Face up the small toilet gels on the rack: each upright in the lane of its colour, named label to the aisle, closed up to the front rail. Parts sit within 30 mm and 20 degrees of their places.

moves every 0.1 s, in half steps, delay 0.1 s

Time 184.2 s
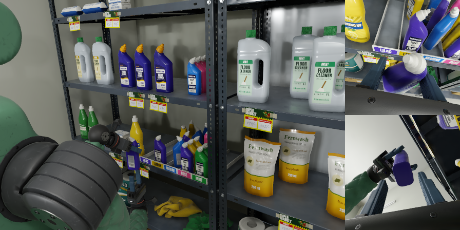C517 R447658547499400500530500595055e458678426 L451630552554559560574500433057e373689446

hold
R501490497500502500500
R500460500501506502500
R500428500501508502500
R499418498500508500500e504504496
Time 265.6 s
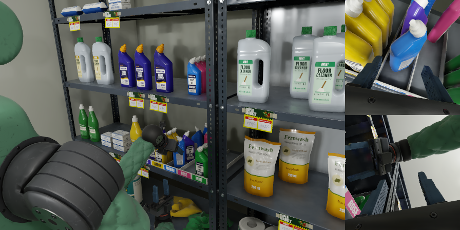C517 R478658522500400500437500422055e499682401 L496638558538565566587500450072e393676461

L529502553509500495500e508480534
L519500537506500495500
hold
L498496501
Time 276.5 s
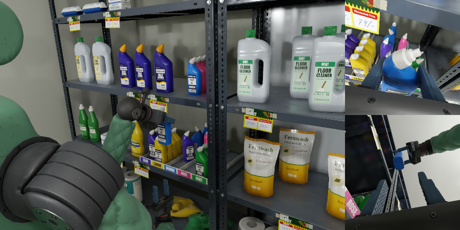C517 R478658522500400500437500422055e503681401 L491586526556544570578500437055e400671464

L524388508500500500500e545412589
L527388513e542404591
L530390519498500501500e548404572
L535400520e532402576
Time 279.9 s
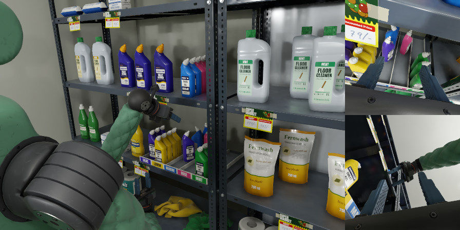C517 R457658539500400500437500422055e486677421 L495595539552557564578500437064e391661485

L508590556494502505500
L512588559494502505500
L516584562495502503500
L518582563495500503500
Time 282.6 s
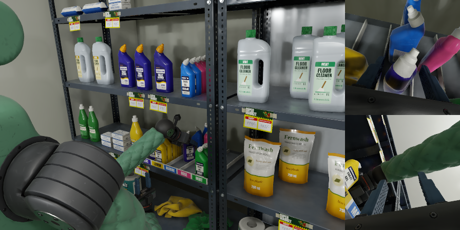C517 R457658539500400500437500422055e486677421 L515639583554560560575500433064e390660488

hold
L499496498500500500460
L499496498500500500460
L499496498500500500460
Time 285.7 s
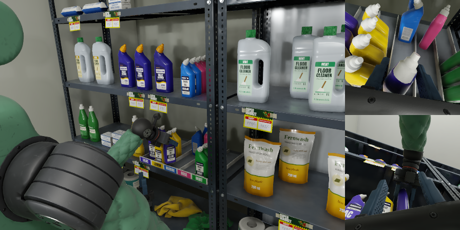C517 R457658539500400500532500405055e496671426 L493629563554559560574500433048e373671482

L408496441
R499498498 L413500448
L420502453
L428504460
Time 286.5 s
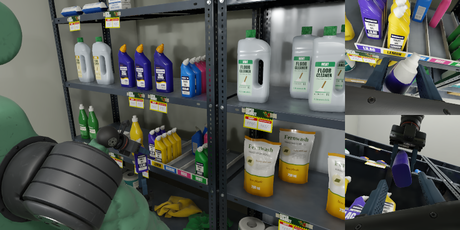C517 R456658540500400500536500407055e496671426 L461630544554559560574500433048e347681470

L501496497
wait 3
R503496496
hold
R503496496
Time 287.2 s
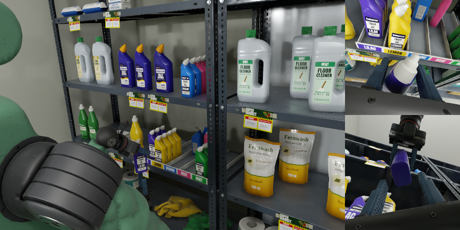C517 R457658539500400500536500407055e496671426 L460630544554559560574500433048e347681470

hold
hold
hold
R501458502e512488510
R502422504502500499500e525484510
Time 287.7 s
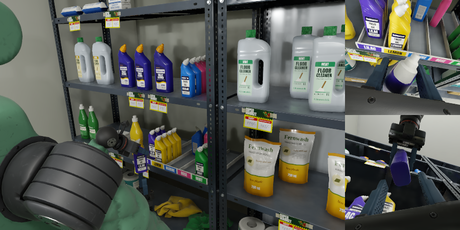C517 R457657539500400500536500407055e496671426 L460630544554559560574500433048e347681470

R504412503e527484509
R502430499e521490505
R499456498e510494506
Re498496505
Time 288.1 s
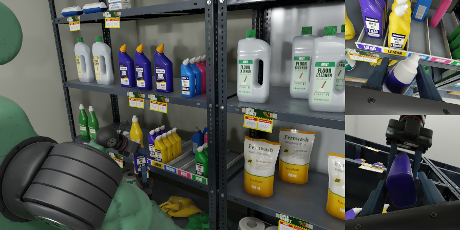C517 R457642540500400499536500407055e503668426 L460630544554559560574500433048e347682470

R501496497
R501498497500500500460
R501498497500500500460
R501498497500500500460
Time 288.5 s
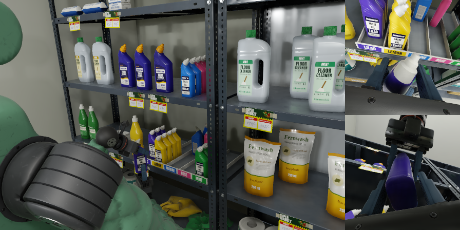C517 R457640540500400500536500407055e503668426 L460630544554559560574500433048e347681470

R501496497500500500460
R499496498500502500490
R499496498500502500490
R499496498500500500490 L501496497501498502530
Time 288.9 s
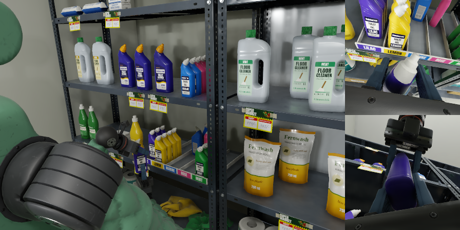C517 R457640540500400499536501407036e503668426 L460630544555559560574500433047e346681470

hold
hold
R499498498499502498500
R501496497
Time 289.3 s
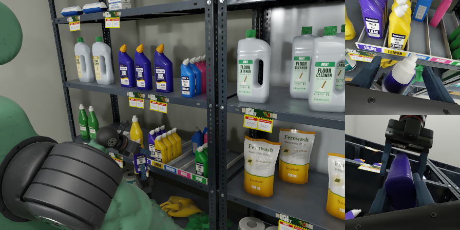C517 R457641540500400499536501407036e503668426 L461630544554559560575500433077e347681470

hold
R501494497500502500500
R501496497500518500500 L498496496495500503500
R501496497500540500500 L498494496492500506500
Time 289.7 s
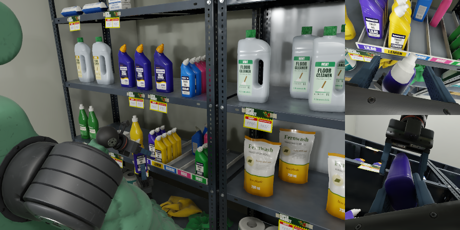C517 R457641540500400499534500406036e503668426 L461630544553559560575500433077e347681470

R499496498500566500500 L499492498491500509500
R499494498501584502500 L497494499489500510500
R498496496501592502500e457522490
R501496497500590500500 L499496498
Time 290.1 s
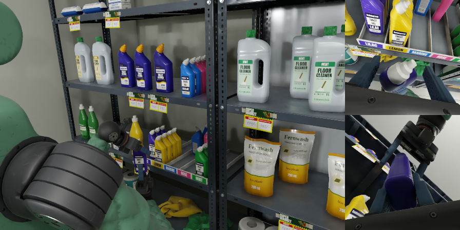C517 R457641540500400499491501400036e497672423 L460629544550566556575500433077e350679474

R501496497500576500500
R501494497500554500500
R501496497500530500500
hold
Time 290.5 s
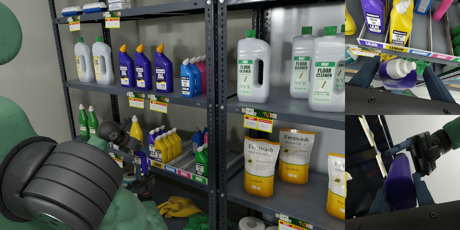C517 R457641540499400500438501421036e491677420 L460629544550567555575500433077e351679474

hold
L501496497501500502460
L500496496501500502460
L501496497500500500460
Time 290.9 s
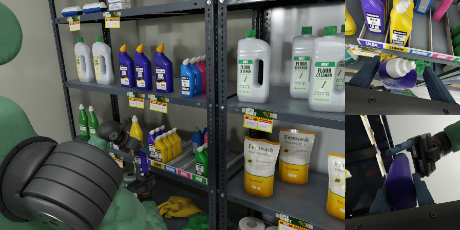C517 R457641540499400500437501422036e490677420 L460629544549567556575500433076e351679475

L501498497500500500460
L501498497500500500490
L501498497500500500490
R499494498500500500519 L501498497500500500490
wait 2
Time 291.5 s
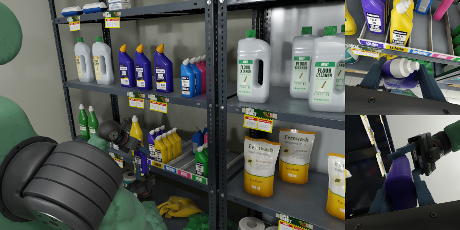C517 R457641540500400499437501422036e490677420 L460629544549567556575501433056e351679475

L501494497
R501502497
R501528497
R501558497
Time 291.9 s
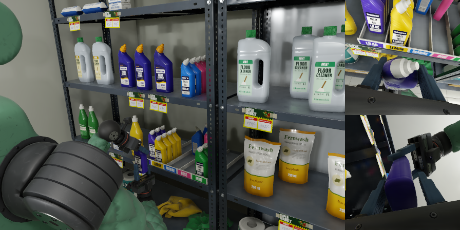C517 R457641540500400499437501422055e490677420 L460629544549567555575500433055e351679475

R501576497
R501572497
R500546496
hold
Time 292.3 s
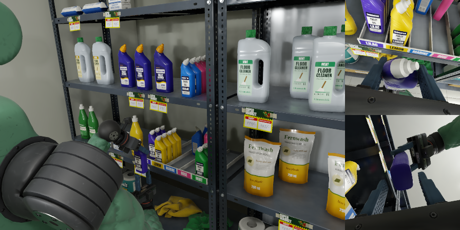C517 R457656540499400499437501422055e485677422 L460629544549567556575500433055e351679475

hold
R501496497
L502496499
L502492517
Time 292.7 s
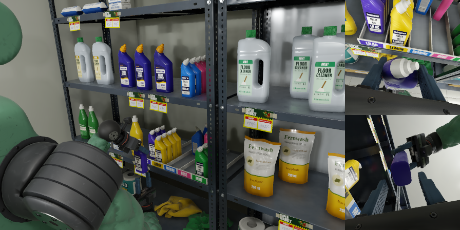C517 R457658540500400499437501422055e485677422 L460629544549567556575500433055e351679475

L502488539501500497500
L503482563503500496500
L506478582505500497500
L507478597505500497500
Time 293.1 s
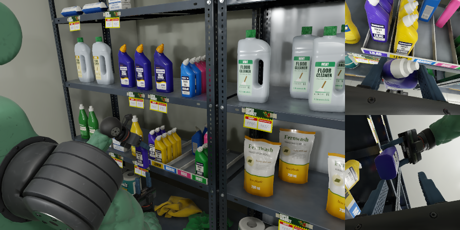C517 R457658540500400499437501422055e484677422 L461627554550566556575500433055e351676478

L507484602504500496500
L509492601504500496500
L510502591504500496500
L510518569502500499500
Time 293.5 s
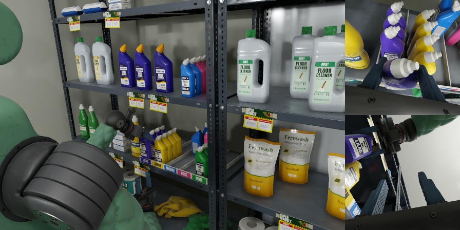C517 R457658540500400499437501422055e484677422 L462626576552563558575500433055e353670487

L508536547499500503500
L508544525496500504500
L505542506492500506500
L502528499
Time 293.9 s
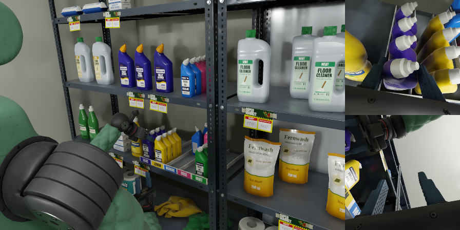C517 R457658540500400499437501422055e485677422 L464633586551564557575500433055e354668490

L501510497499500503514
L501502497
hold
hold
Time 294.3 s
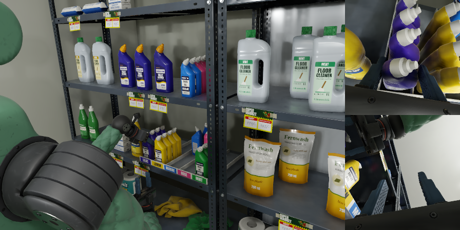C517 R457657540500400499437501422055e485677422 L464637586550567556575500433068e354668489

hold
hold
hold
hold
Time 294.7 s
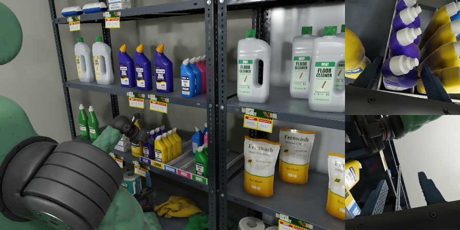C517 R457658540500400499437501422055e485677422 L464637586550567556575500433069e354668489

L503496496
hold
hold
hold
R513496487 L487490484500498500500
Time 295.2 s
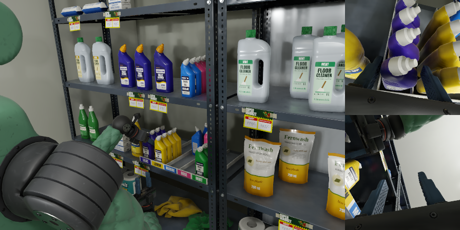C517 R457658540500400499437501422055e485677422 L464637586550567556575500433069e354668489

R528496475498500501500e522502486 L474484471500494500500
R545498460 L469478457500492500500
R553498451 L476478447500492500500
R562498446 L496476439500494500500
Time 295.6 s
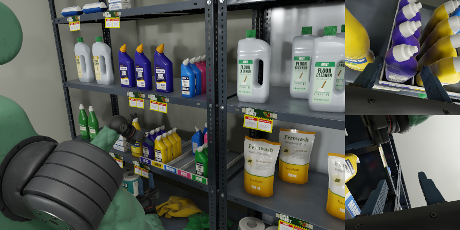C517 R462657536500400500437500422055e490679417 L460635581548567557577500436069e352670487

R561496447 L520478434
R550498457 L546480432502500499500
R534498469 L565482433
R518498482 L581484439
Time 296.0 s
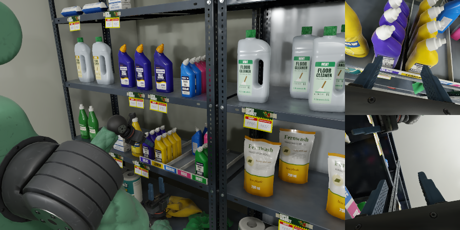C517 R474657526500400501437500422055e499681405 L463631568547566559578500438069e354673483

L588488453502500499500
L594492473
L596496490502502499500
L593504516502502499500
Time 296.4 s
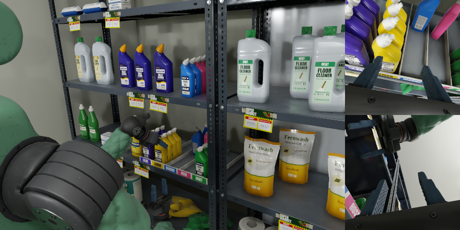C517 R477658524500400500437500422055e500681403 L479629558547565559578500438069e369672481

L588514536
L582516555503502496500
L571520565
L559520569
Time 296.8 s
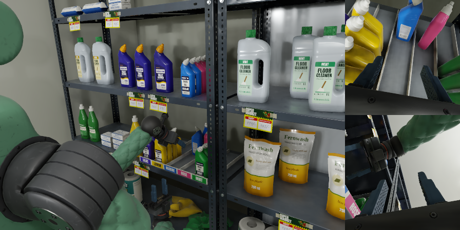C517 R477658524500400500437500422055e500681403 L501632565548564559578500437069e382666484

L550518569502500499500
L536516558
L522512543502498499500e517474520
L509504522
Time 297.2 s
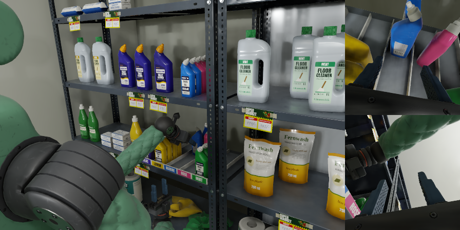C517 R477658524500400500437500422055e500681403 L513636579548564560578500437069e391659488

L500498509501500497500
hold
hold
hold
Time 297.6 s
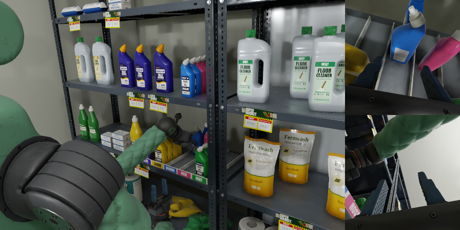C517 R477658524500400500437500422055e501681403 L515638582549563560578500437069e391658489

hold
R497498499
R496498500 L496496500
L494496501
hold
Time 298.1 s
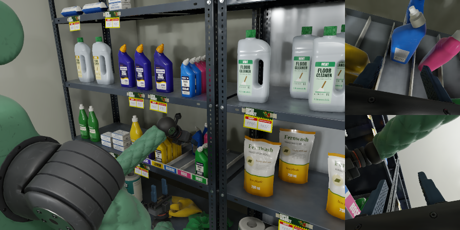C517 R477658524500400500437500422055e500681403 L514638582549563560578500437069e391658489

hold
hold
L507496510502500499500
L518496522
L528494533504500498500
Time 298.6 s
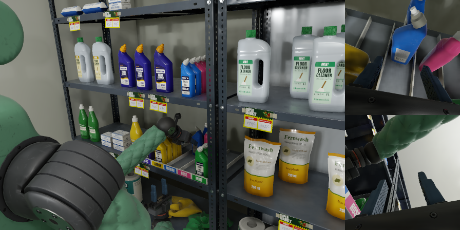C517 R476658524500400500437500422055e500681403 L515638583549563561578500437069e391658490

L533496544504500498500
L538496548504500496500
L537500546
L531502538504500498500
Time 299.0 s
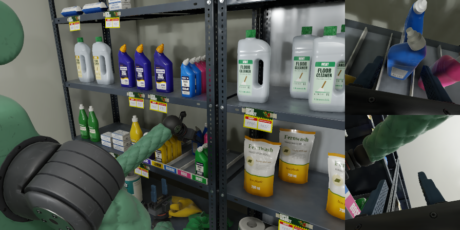C517 R476658524500400500437500422055e500681403 L522638592550561562578500437069e397651493

L522502529504500498500
L510500515
hold
hold
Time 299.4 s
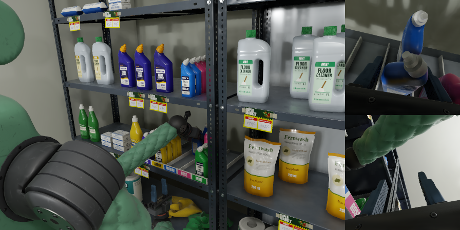C517 R476658524500400500437500422055e500681403 L528639599550559563578500437069e402647495

L496496497500500500460
L497496499500500500460
L497496499500500500460
L497496499500500500460
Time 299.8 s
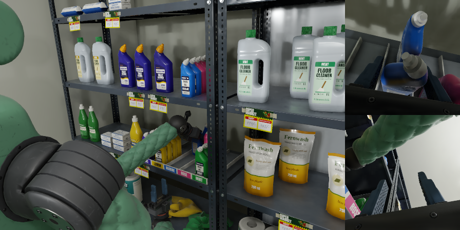C517 R476658524500400500437500422055e500681403 L528639599550559563578501437068e402646495

L496496497500500500490
L496496497500500500490
L496494496500500500490
R497496499500510500500 L487488487
R497496499500518500500 L475480472501500497500
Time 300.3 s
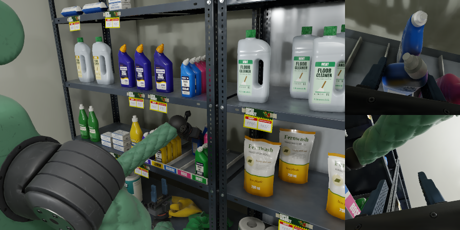C517 R476658524500400500436500423055e500681403 L527639598550559563578501437056e402647495

R497496499500514500500 L461476455
L451476439502500499500
R497498499 L442476426502500499500
L436478418e449550474
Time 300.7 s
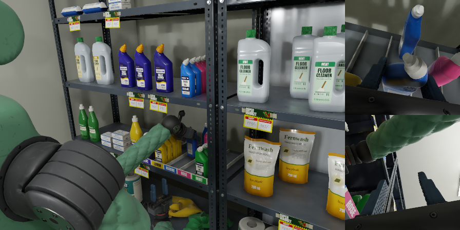C517 R476658524500400500430500428055e499682403 L519635588551558564578500437056e395654492

L433480413e446548473
L434480410
L436482409
L438484408
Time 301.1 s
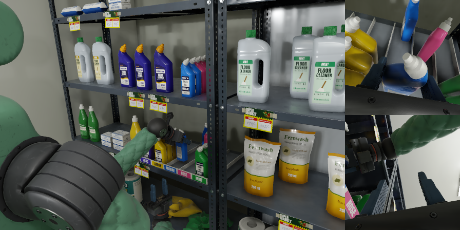C517 R476658524500400500430500428055e499682403 L507631572551558564578500437056e384665485

L437488406498500501500
L439492406
L440494405
L443496405
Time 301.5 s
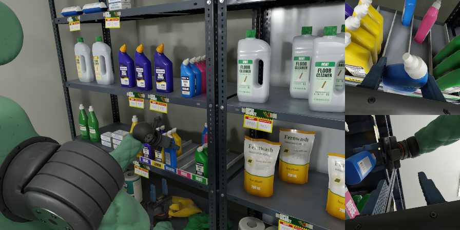C517 R476658524500400500430500428055e499682403 L492629550551558563578500437056e375674476

L449500412e462528465
L456502422498500501500
L465502439
L476500456
